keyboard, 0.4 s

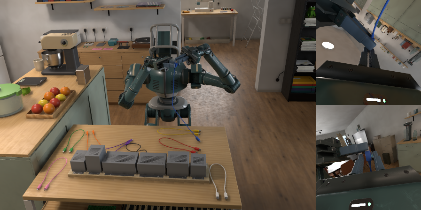R 75 495 1504, 66 -14 -73, -73 7 -68, 29. L 89 469 1496, -75 7 -66, 63 40 -67, 7. Base. Camera 1020, -2 44 90, 100 4 0

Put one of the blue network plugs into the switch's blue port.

R> x29 L> x6
